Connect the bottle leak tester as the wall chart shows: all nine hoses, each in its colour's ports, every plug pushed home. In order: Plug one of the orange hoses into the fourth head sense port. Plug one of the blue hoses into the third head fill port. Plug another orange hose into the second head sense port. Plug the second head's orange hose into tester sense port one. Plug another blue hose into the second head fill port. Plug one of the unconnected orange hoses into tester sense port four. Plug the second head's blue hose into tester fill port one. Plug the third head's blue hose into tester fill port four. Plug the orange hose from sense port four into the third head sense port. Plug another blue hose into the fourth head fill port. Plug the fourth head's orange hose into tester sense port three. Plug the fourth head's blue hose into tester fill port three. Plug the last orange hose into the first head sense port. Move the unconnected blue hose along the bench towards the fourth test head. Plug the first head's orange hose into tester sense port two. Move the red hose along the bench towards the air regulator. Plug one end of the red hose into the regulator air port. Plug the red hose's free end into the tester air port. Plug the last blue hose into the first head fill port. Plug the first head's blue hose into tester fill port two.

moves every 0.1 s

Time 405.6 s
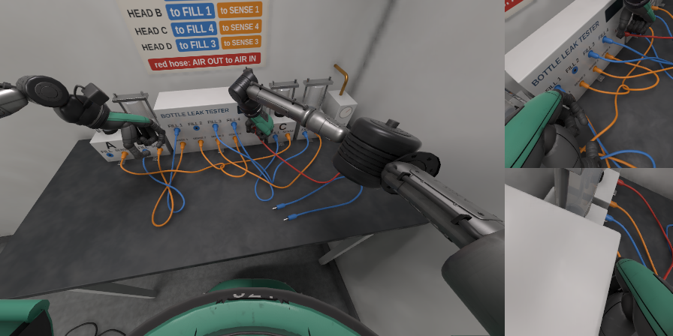C550 R505609376467592522594533506001t516535605i519557607m506545562r490543556l478542551e552554300 L435589333523594474466483408014t517473606i517433607m507456574r490460566l479461560e377534249 E500547

R497499506e491492501
R497497506e493491501
R497498507e492492501
R496499507e493494501
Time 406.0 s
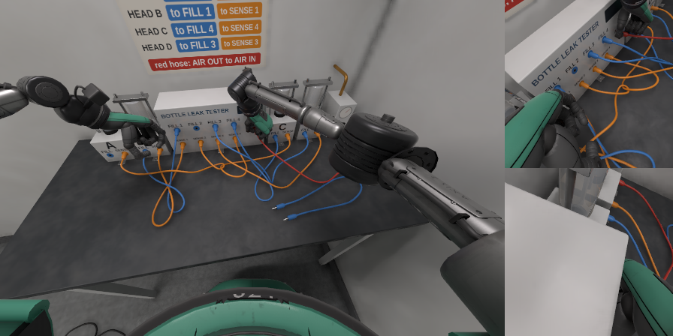C550 R504610378467592522594533505000t514536604i518557607m506545562r490543556l478542551e550552301 L435589334523594474466483408014t517473606i517433607m507456574r490460566l479461560e376534249 E500547

Re495494501
R497498506
R499498503
R500499499
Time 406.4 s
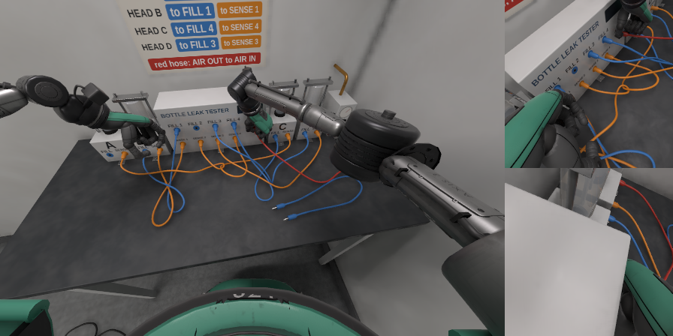C550 R504609378467592522594533505000t514537604i518557608m506545562r490543556l478542551e550551301 L435588333523594474466483408014t517473606i517433607m507456574r490460566l479461560e377534249 E500547

R501499497
R501499496
R501499496
Rt504519488i504479486
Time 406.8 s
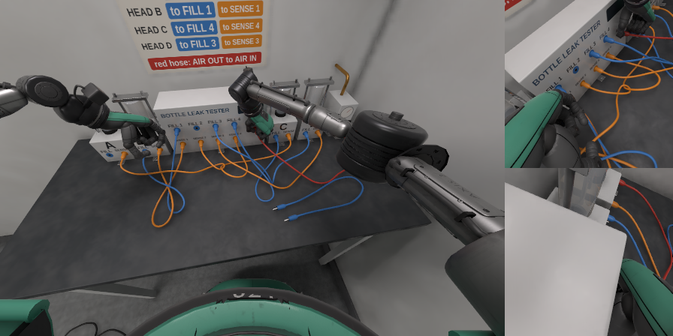C550 R505609376467592522594533506000t516536605i519557608m506545562r490543556l478542551e553552300 L435589333523593473466482408014t517473606i517433607m507456574r490460566l479461560e377534248 E500547

Rt505522486i505477484
hold
hold
R499499500
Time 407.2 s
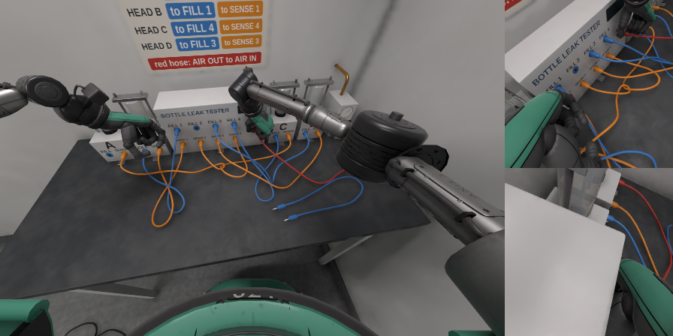C550 R505609376467592522594533506000t516536605i519557608m506545562r490543556l478542551e553552300 L435589333523593473466482408014t517473606i517433607m507456574r490460566l479461560e377534248 E500547

R497499503
R496499505t505521487i505478484e490493500
R496499507e489491500
R496498507i505477483e491492500
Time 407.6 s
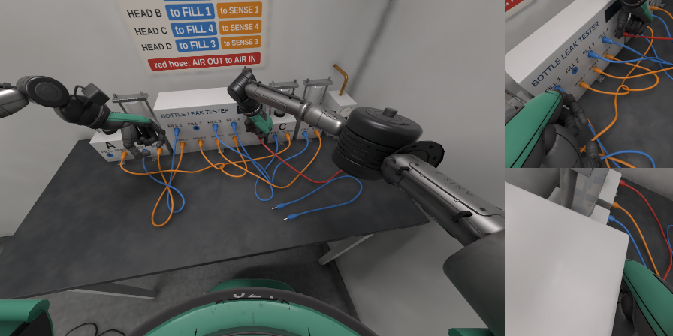C550 R504610378467592521594533505000t514537604i518558608m506545562r490543556l478542551e550550301 L435589333523594474466483408014t517473606i517433607m507456574r490460566l479461560e377534249 E500547

R497497506e495494501
R499497506
R500497506
hold
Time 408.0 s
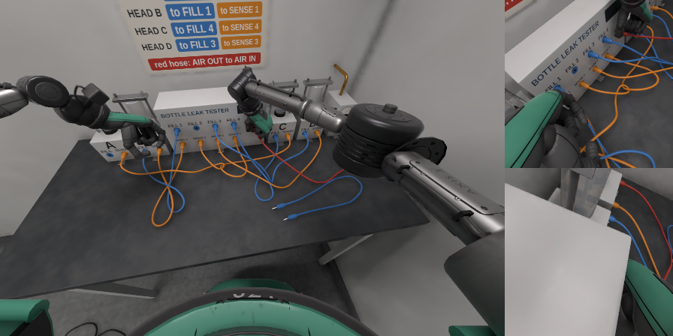C550 R504609378467592521594533505000t513537604i519557608m506545562r490543556l478542551e550549301 L435589333523594474466483408014t517473606i517433607m507456574r490460566l479461560e377534249 E500547

R500499506
R500500506
R499501505
R498502505
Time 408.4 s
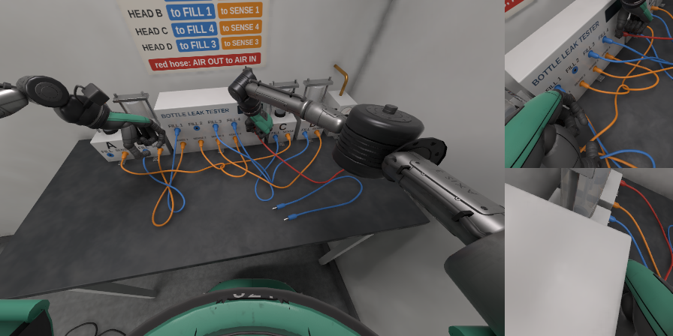C550 R504610378467592522594533505000t513537604i519557608m506545562r490543556l478542551e550549302 L435589334523594474466483408014t517473606i517433607m507456574r490460566l479461560e377534249 E500547

R497501505
R496500505
R496499505
R498499502
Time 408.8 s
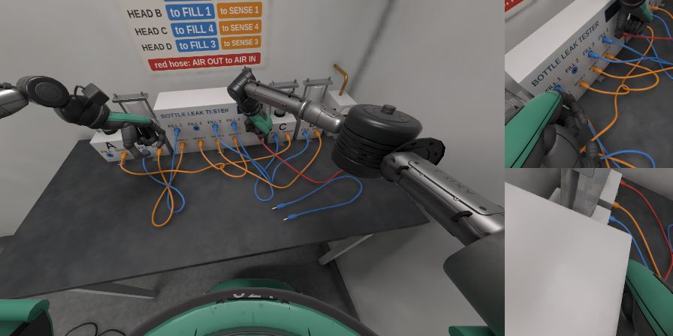C550 R504610378467592522594533505000t513537604i519557608m506545562r490543556l478542551e549549301 L435589333523594474466483408014t517473606i517433607m507456574r490460566l479461560e376534249 E500547

R500499499
R501499498
R501499496
R501499496
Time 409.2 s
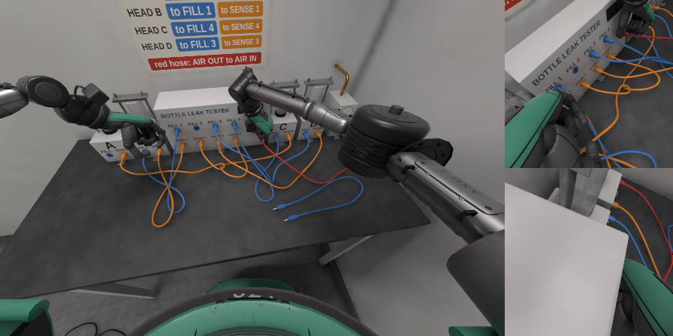C550 R505609376467592522594533506000t515536605i519557608m506545562r490543556l478542551e553549301 L435589333523593473466482408014t517473606i517433607m507456574r490460566l479461560e377534248 E500547

hold
hold
R498499500
R497499503
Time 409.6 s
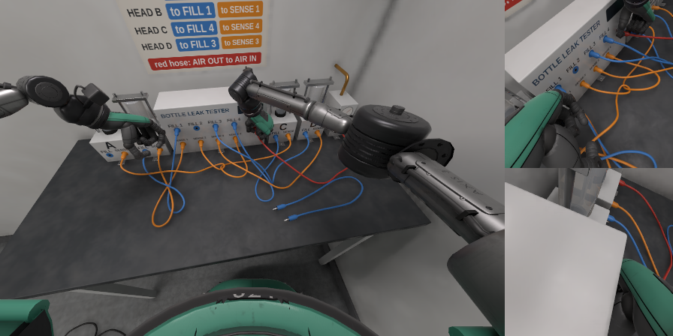C550 R505609376467592521594533506000t515536605i519557608m506545562r490543556l478542551e553549301 L435589333523594473466482408014t517473606i517433607m507456574r490460566l479461560e377534248 E500547

R495499506t505520488i505479485
R495498508i504478485
R496497508t506521487i505477483
R497495507
